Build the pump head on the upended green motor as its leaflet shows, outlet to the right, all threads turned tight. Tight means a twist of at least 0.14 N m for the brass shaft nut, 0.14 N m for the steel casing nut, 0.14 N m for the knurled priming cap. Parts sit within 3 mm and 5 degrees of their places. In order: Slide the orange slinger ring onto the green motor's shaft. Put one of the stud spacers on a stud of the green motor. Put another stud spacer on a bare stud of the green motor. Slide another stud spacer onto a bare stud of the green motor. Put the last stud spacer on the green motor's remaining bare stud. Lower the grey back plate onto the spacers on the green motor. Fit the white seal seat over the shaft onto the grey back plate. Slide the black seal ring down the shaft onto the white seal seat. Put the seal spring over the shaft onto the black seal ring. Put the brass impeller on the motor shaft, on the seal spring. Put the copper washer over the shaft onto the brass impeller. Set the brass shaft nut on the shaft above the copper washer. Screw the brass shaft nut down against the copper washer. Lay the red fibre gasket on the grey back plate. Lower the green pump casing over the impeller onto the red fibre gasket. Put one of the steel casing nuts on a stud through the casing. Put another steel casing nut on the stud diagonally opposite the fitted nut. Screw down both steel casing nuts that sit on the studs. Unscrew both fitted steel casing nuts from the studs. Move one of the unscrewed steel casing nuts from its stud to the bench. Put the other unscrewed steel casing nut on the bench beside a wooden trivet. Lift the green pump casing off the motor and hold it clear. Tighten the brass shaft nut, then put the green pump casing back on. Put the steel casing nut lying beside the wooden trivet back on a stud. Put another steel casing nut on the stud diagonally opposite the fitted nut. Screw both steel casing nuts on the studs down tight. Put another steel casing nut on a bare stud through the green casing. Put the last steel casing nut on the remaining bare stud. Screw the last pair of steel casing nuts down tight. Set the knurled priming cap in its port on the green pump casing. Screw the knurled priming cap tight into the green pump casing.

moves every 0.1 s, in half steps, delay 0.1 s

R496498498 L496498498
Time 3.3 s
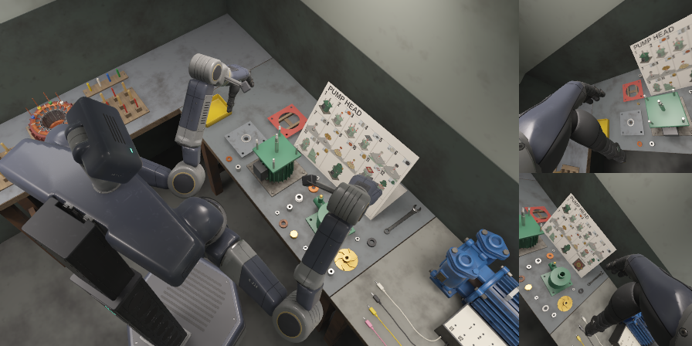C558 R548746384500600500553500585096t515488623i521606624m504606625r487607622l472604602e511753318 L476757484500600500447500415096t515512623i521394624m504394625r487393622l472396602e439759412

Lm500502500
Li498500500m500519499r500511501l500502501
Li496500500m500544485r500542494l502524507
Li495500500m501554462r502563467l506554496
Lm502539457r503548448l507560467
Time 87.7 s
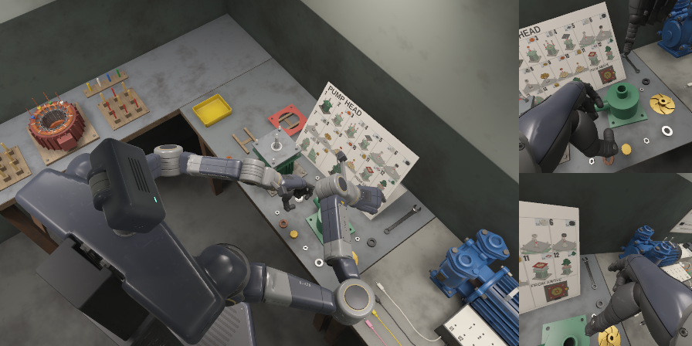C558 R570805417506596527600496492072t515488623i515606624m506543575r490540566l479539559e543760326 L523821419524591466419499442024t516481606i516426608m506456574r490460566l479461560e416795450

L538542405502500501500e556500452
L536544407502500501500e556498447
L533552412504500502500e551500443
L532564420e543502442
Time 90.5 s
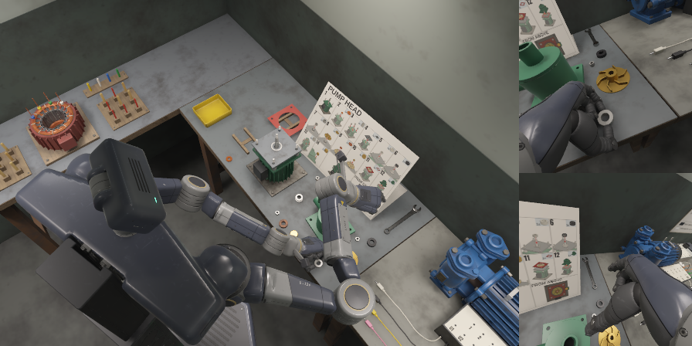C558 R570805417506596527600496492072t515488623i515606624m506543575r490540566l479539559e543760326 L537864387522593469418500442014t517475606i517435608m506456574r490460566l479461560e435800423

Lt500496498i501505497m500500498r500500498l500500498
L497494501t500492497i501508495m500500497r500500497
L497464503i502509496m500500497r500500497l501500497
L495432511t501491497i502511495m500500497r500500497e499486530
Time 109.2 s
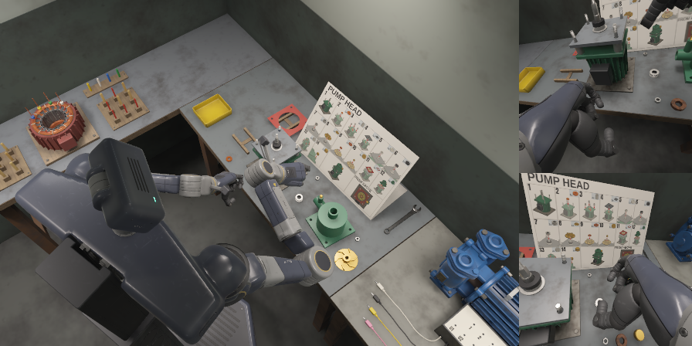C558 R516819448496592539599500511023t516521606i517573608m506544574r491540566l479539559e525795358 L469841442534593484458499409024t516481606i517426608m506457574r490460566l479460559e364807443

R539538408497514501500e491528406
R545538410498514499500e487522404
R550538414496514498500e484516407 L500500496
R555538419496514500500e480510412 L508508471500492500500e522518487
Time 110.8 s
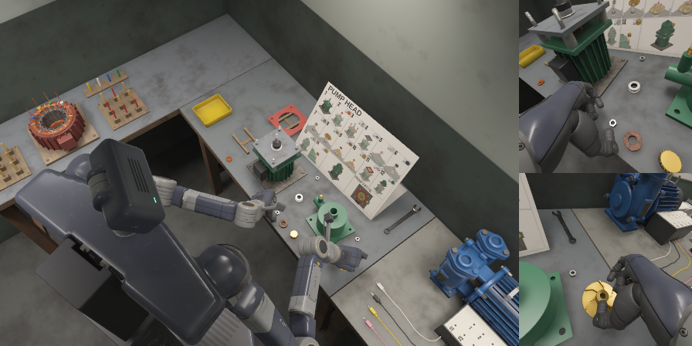C558 R561852390508594533597500475023t516521606i517573608m506544574r491540566l479539559e512800303 L504855436537593500498500400024t516481606i517426608m506457574r490460566l479460559e410812433

L578510551501488498500e584450500
L563508541501490498500
R498498499 L542504530
L518500514500498500500
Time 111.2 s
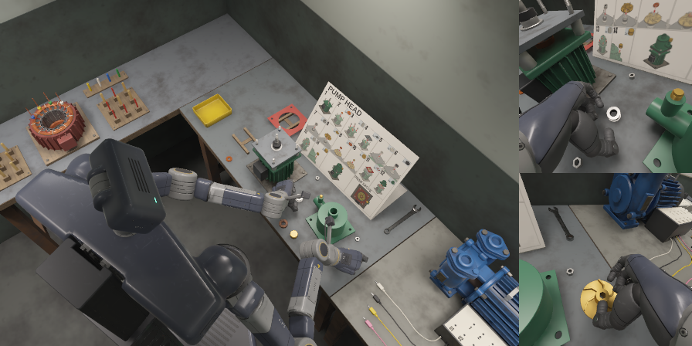C558 R562855390509594533597500474023t516521606i517573608m506544574r491540566l479539559e511801303 L523858448537593504508501400024t516481606i517426608m506457574r490460566l479460559e430801432

hold
hold
hold
hold
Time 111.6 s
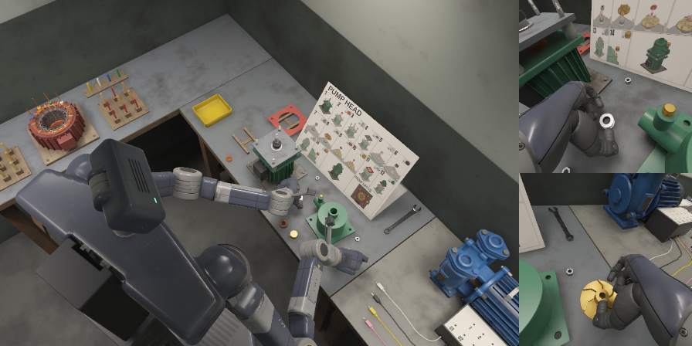C558 R562855390509594533597500474023t516521606i517573608m506544574r491540566l479539559e511801303 L524858449537593504509500400024t516481606i517426608m506457574r490460566l479460559e430800432

hold
R497498501
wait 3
L497514501
L497528503498500499500t500497500i500504500
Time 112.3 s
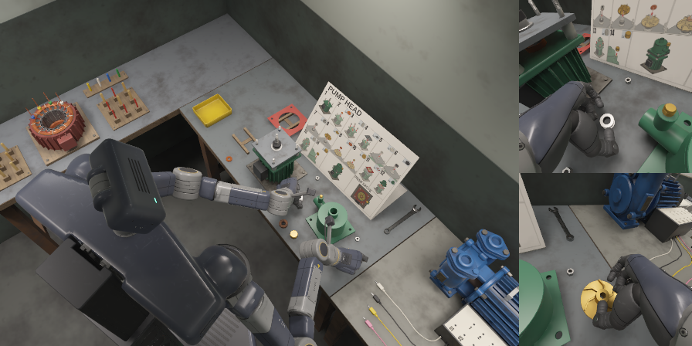C558 R562855390509594533597500474023t516521606i517573608m506544574r491540566l479539559e512802303 L524858449537593504509501400024t516481606i517426608m506457574r490460566l479460559e430800432

L497528501t500496500i500505500
L496522500i500505500
L496512500t501496500i501505500
Li501505500
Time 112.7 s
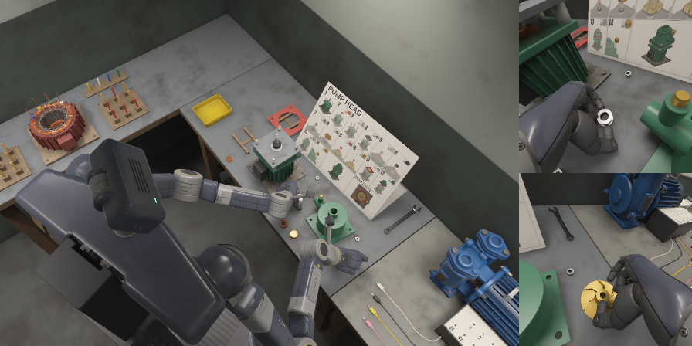C558 R562855390509594533597500474023t516521606i517573608m506544574r491540566l479539559e512802303 L524864450537593503509500400017t517476606i517432608m506457574r490460566l479460559e430801430

Li501505500
R497498501 Lt500497500i500505500
Lt500498500i500501500
Lt500498499i501503498
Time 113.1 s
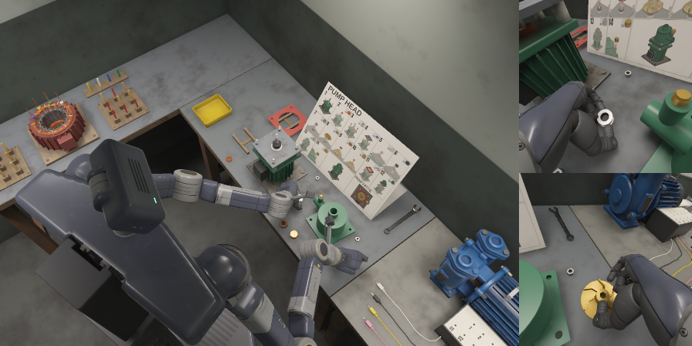C558 R561855390509594533597500474023t516521606i517573608m506544574r491540566l479539559e512802304 L524864450537593503509500400013t517474607i518436608m506457574r490460566l479460559e431801430

L498494499t500494498i501506497m500500497r500500497l500500498
L498464499t500494497i501508496
L498428499t500497499i501505498m500500497r500500497l501500497
L497404501t500499499i501504498m500500497r500500497e496486526
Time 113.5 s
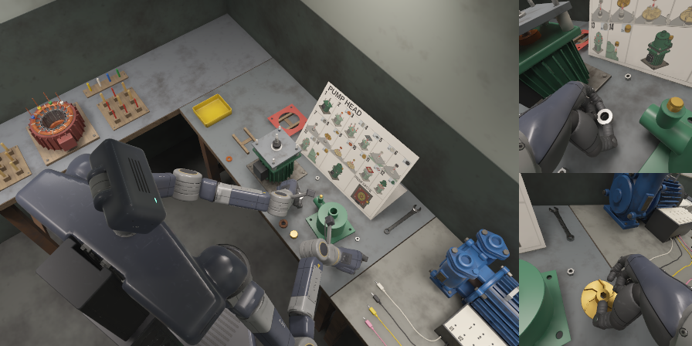C558 R562855390509594533597500474023t516521606i517573608m506544574r491540566l479539559e512802304 L524859450537593503509500400011t518473606i518436608m506457571r490460563l478460558e430801431

L497394501t499498499i501505498m500500497r500500497l501499498e501478529
L498390499t499497498i501506497m500500497r500500497l500500498e507474525
L496392498t499496498i501507497m500500497r500500497l500500498e511472522
L491392501500504500500t500495497i501508496m500500497l500500498e508472523
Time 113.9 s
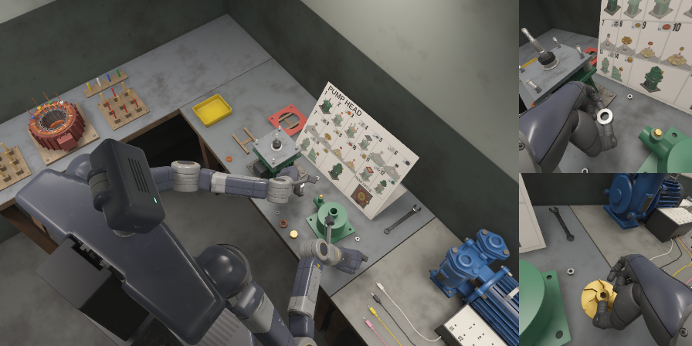C558 R561855390509594533597500474023t516521606i517573608m506544574r491540566l479539559e512802304 L524836450538593503508500400011t518472606i518436608m506457567r490460560l479460555e430797436

L483394504500510500500t500494497i501509496m500500497r500499498l500499498e499476528
L469404507500518500500i502510495l500499498e481486536
L455422510500528500500m500499498r500499498
L447444513500534500500r499499499l500499499
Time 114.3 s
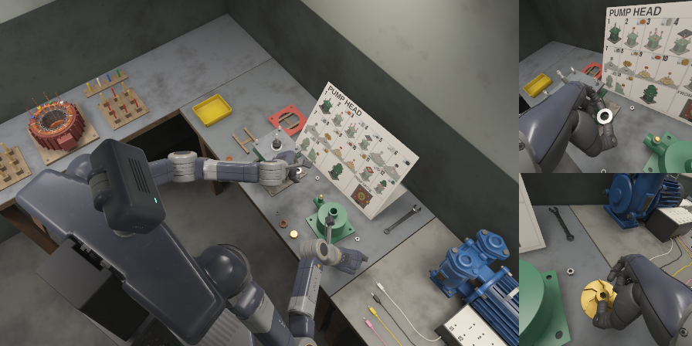C558 R561855390509594533597500474023t516521606i517573608m506544574r491540566l479539559e512802304 L519815450538593499498500400011t518472607i518436608m506456564r490459557l478459552e429793443

L446466517500536500500
L452476524500536500500
L459476531500536500500t499496497i500508496m500499500r500498499
L469476544500536500500t499497498l500500499e444498531
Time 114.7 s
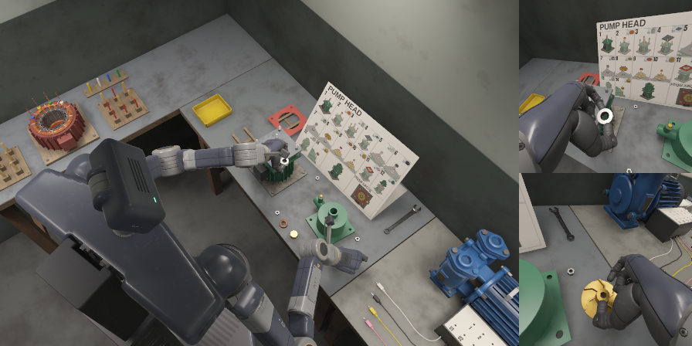C558 R561855390509594533597500474023t516521606i517573608m506544574r491540566l479539559e511802304 L509807455536593489472500404011t518472607i518436608m506455563r490458556l478458551e416796450

L476476555500536500500t499500499i501505498e450490532
L484476567500538500500i501505498e459484531
L490478573500538500500l501500501e469478528
L494478578500536500500t499498499r500501501e478472528
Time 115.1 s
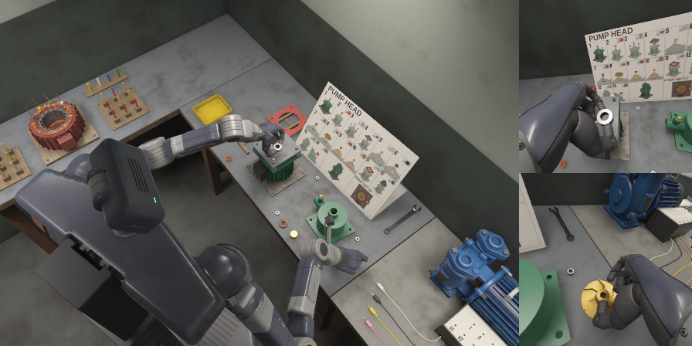C558 R561855390509594533597500474023t516521606i517573608m506544574r491540566l479539559e511802304 L504803467531593480446500416013t518473606i518436608m506455563r490456556l478458551e405794457

L496482574501532498500t500497498i501505497e487472523
L496502552501522498500t500496498i501506497
L496522526501512498500t500495498i501508497r500500499l500500499
L497520507i501509496
